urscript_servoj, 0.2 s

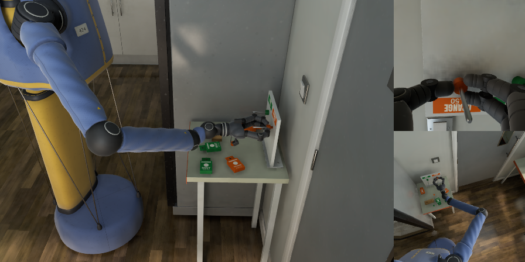R joints 60 33 -100 90 42 -27 -28, 990 -20 180, 92 38 0, -38 92 0, 12, tips 0 -19 158, 15 15 160, -15 15 160. Torso joints 810. Base. Camera 1073 -1338 1073, -24 78 -58, 95 30 0
servoj([1.0427, 0.5819, -1.7490, 1.5631, 0.7250, -0.4668, -0.4878])
rq_move(235)
set_thumb([0.000, -0.019, 0.158])
set_index([0.015, 0.015, 0.160])
set_middle([-0.015, 0.015, 0.160])
set_torso([0.810])
set_base([0.000, 0.000, 0.0000])

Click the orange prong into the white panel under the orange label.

servoj([1.0432, 0.5840, -1.7477, 1.5663, 0.7243, -0.4667, -0.4887])
rq_move(255)
set_thumb([0.000, -0.009, 0.153])
set_index([0.015, 0.006, 0.155])
set_middle([-0.015, 0.004, 0.154])
set_base([0.000, 0.000, -0.0001])
